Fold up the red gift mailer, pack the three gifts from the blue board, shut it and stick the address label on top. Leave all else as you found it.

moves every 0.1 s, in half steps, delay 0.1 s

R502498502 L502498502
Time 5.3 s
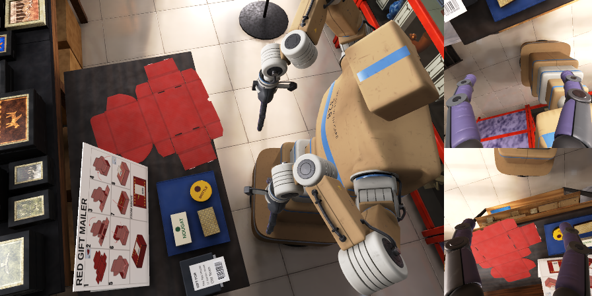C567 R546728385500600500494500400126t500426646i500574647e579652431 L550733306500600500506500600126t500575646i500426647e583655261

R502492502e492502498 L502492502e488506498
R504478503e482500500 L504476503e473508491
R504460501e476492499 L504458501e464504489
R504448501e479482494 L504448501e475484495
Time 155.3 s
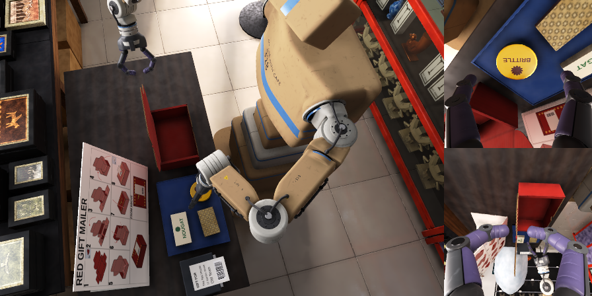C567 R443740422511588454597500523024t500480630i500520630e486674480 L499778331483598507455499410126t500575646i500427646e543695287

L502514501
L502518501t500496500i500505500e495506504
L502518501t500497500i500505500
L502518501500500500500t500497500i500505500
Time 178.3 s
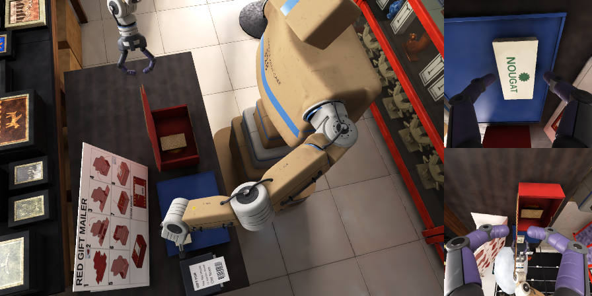C567 R443740422511588454597500523024t500480630i500520630e486674480 L481788297496598517403500476072t500547646i500458647e534693296

Lt500496500i500505500
Lt500495500i500505500
Lt500495500i500505500
Lt500495500i500505500
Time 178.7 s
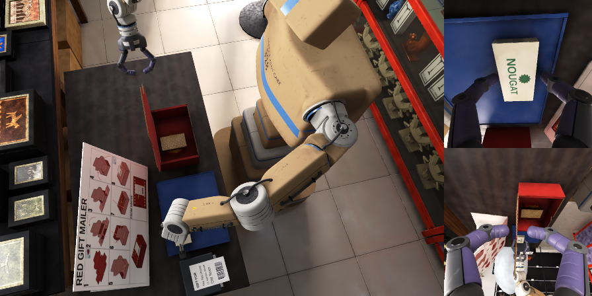C567 R443740422511588454597500523024t500480630i500520630e486674480 L481789297496598517403500476062t500542646i500464647e534694296

Lt500495500i500505500
Lt500495500i500499500
Lt500495500
Lt500498500i500504499
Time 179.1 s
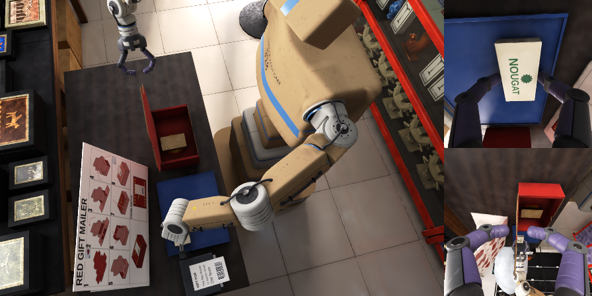C567 R443740422511588454597500523024t500480630i500520630e486674480 L481789297496598517403500476053t500537646i500467647e534694296

Lt500495499i500511498
Lt500492499i500517497
Lt500491498i500516497
Lt500489498i500516497
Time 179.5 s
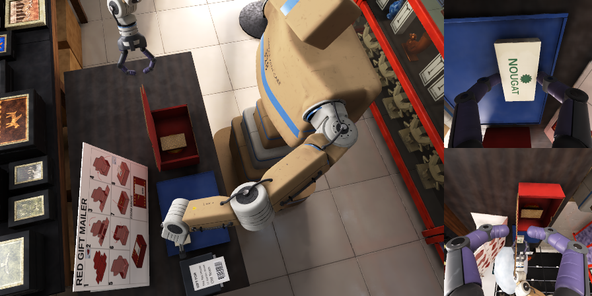C567 R443740422511588454597500523024t500480630i500520630e486674480 L481789297496598517403500476050t500535646i500469646e534694296

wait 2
L503452511499494502500
L504412525499486502500
L505410557500468500500
L505436590499452497500
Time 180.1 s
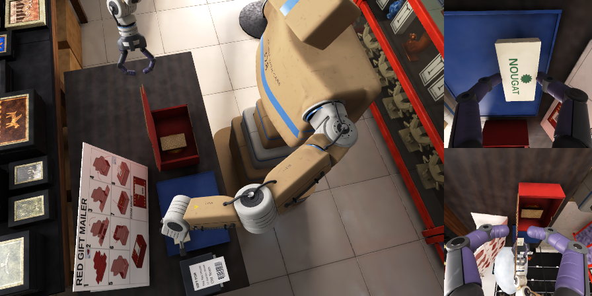C567 R443740422511588454597500523024t500480630i500520630e486674480 L481781299494599516404499472049t500535646i500469647e536688293

L505452608499440497500
L503458616500436500500
L501468615500436500500
L499472618502434501500e463494543
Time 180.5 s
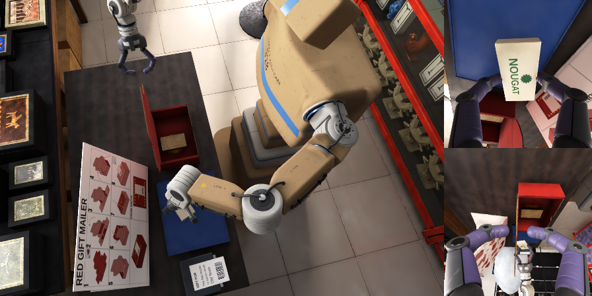C567 R443740422511588454597500523024t500480630i500520630e486674480 L482770319489599512422499438049t500535646i500469647e538684292

L493476617503436499500e453488561
L487482619503436499500e446482582
L482490616501438498500e442490601
L477494617501438498500e447488610
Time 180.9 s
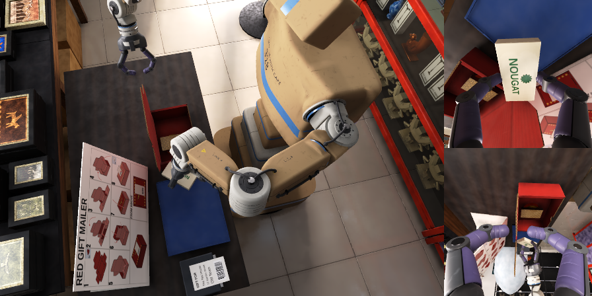C567 R443740422511588454597500523024t500480630i500520630e486674480 L480766342485599507457500410049t500535646i500469647e529681304

L477498613502442501500e455496619
L474498614501442503500e464492631
L472498613501442503500e475500641
L474498605501446503500e488504642
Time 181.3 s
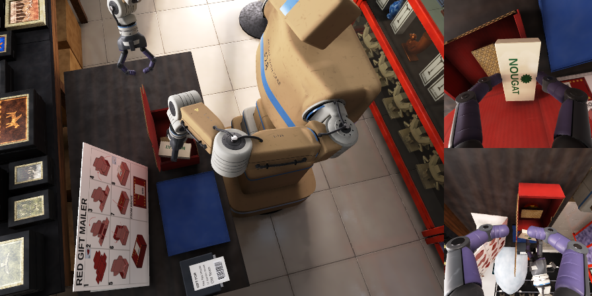C567 R443740422511588454597500523024t500480630i500520630e486674480 L474766366484599500498500400049t500535646i500469647e519679328

L487498570501464503500e497504592
hold
hold
hold
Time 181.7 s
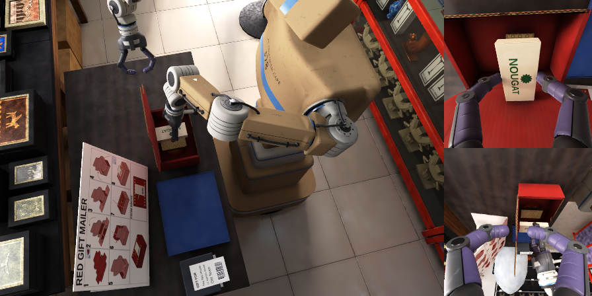C567 R443740423511588454597500523024t500480630i500520630e486674480 L471766381483599495524500403049t500535646i500469647e518679347

hold
hold
L504498497
L505498496
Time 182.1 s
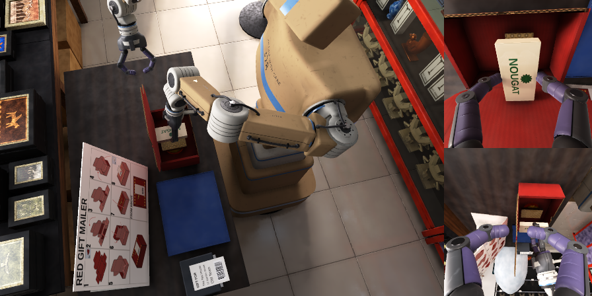C567 R443740422511588454597500523024t500480630i500520630e486674480 L470766381483598496524500403049t500535646i500469647e518679347

hold
hold
hold
L504528497
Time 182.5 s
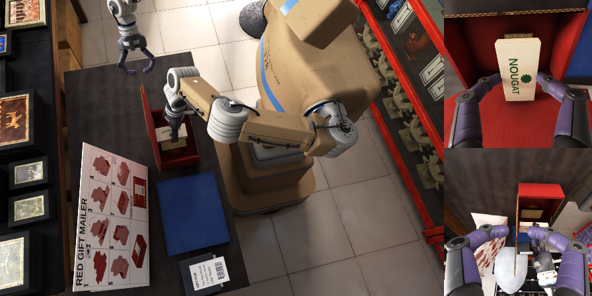C567 R443740422511588454597500523024t500480630i500520630e486674480 L471766380483598496524500403049t500535646i500469647e518679347

L504558497
L504564497
L503546499
L504538500
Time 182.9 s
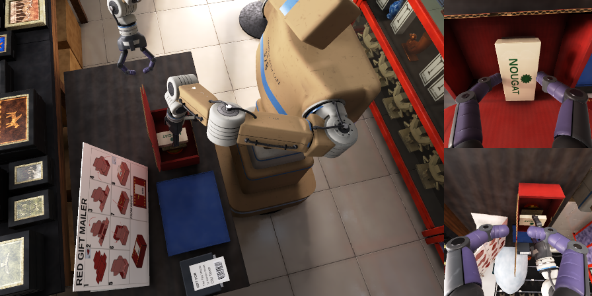C567 R443740422511588454597500523024t500480630i500520630e486674480 L470777380483599496524500403049t500535646i500469647e517686347

L504532500
L504520497e501510510
Le501502507
hold
